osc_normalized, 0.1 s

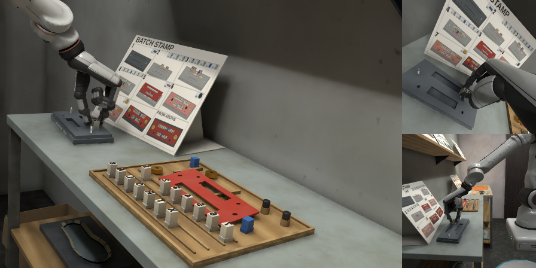R 522 108 50, 0 -1 -100, 100 -6 0, 0, tips 30 49 177, 30 82 178, 7 58 91, -14 54 83, -30 53 78. Base. Camera 15 -1037 388, 58 76 -27, 81 -58 12

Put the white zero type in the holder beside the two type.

[0.000, 0.000, 0.000, 0.000, 0.000, 0.000, 0.93, 0.010, -0.075, 0.008, 0.003, 0.070, 0.008, 0.000, 0.000, 0.000, 0.000, 0.000, 0.000, 0.000, 0.000, 0.000, 0.000, 0.000, 0.000]
